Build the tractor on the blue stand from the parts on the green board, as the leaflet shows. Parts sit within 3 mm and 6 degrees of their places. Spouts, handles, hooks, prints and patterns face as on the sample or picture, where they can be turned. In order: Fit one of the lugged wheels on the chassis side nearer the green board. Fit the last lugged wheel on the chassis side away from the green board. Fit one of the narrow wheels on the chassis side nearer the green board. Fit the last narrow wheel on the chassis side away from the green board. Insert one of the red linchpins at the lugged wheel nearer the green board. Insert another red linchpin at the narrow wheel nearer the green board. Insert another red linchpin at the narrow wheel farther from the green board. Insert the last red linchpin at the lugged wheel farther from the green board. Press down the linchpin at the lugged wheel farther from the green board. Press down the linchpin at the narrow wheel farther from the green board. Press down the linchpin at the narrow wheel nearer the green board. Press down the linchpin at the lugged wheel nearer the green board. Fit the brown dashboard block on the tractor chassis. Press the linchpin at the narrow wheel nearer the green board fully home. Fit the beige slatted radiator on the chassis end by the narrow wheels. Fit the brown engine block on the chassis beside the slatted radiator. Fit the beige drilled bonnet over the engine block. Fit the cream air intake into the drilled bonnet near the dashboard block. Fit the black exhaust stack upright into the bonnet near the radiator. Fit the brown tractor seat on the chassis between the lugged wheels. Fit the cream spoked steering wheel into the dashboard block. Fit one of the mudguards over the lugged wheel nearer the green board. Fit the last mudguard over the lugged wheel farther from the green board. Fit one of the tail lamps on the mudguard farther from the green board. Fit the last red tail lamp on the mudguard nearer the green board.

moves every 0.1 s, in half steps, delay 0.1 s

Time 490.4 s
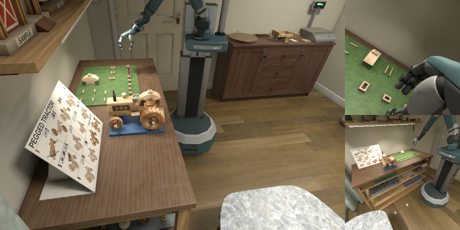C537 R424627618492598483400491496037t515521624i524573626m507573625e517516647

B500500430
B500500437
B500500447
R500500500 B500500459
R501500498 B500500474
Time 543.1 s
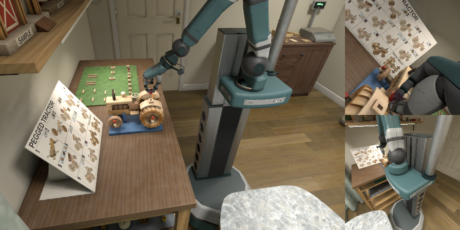C537 R480623466490599512403493478001t516535624i516558626m506545563e572508473

R501532503
R499522502
R499512502
hold
R500500500t499514495
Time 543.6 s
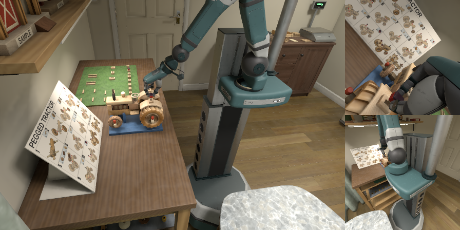C537 R480629467490599512403493478001t516535624i516558626m506545563e567509473

hold
hold
R501506498501498503500
R499512497t502514496
R500514500
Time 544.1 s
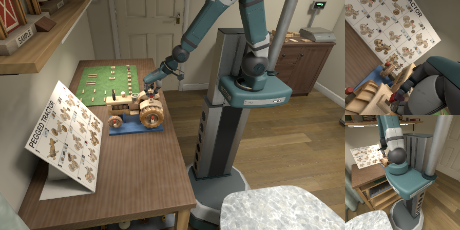C537 R480630467489599512403492478001t514535624i516558626m506545563e566510473

R499512502
R500508500t504515495
hold
R502504501
hold
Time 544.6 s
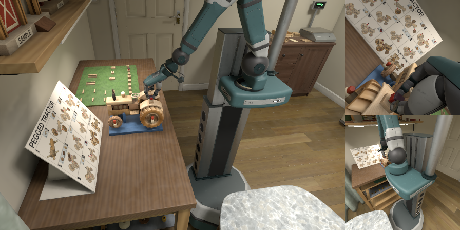C537 R480632467488599512403491477001t515535624i516558625m506545563e564510473

Rt502516494i502482493
R499504502t502518493i503481492
R498508504498502499500
R498510504498504499500
R498510504
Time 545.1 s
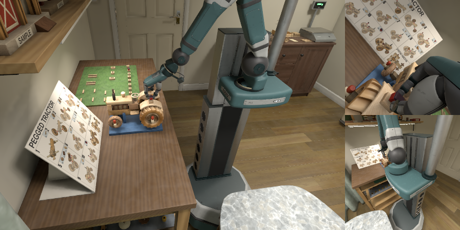C537 R480632467488599512403491478001t515535624i517558625m506545563e564511473

R499510506498502499500i502481492
R499510506498504499500
R498510504
R498508504
R498508504
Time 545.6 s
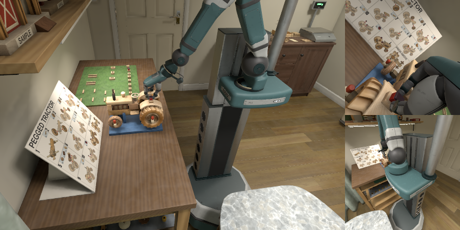C537 R479634468489599511402491481001t515535624i516557625m506545563e562511473

R499506502500502500500
R499502502
R500498500
R502498501500500500500
hold
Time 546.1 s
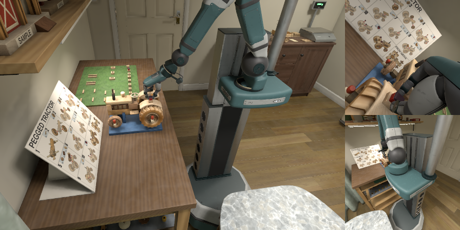C537 R479634468489599511402491481001t515535624i516558625m506545563e562511473

hold
Rt503514496i503486495
Rt501505499i501495499
Rt500499500i500501500
Rt500497500i499503500
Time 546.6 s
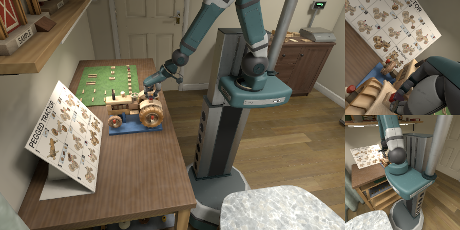C537 R479634468489599511402491481002t515534624i517558626m506545563e563511474

Rt500495499i499505499
Rt500493500i499507500m500500502
Rt500496500i499506500m500499507
Rm500499505
R498496499
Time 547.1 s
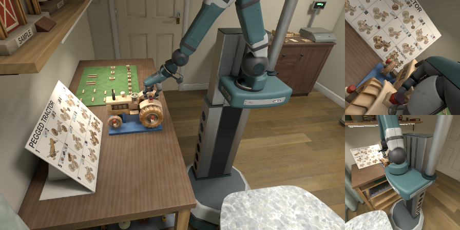C537 R479634468489599511402491481012t515528624i515566625m506544565e563511474

R500478500i500499500m500499504
R497460496
R486452484496500498500
R468456465496498495500m500500502
R449474446493498492500
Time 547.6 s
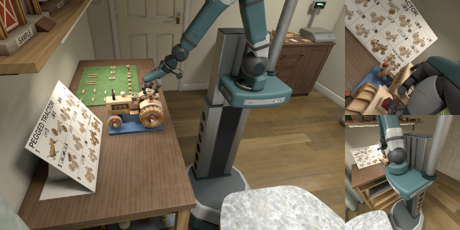C537 R478627467489599510402491481012t515528624i515567626m506542572e567509473

R437490431491498491500m500501502
R433498426489500490500
R438498429491500491500
R451498443492500494500
R466500457495500497500
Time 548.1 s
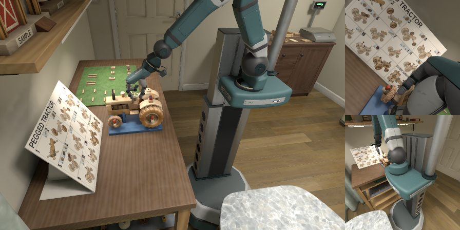C537 R463623451498600503402498481012t515528624i515566626m507543574e558513469

R483500477496500498500
hold
R499498497
hold
hold
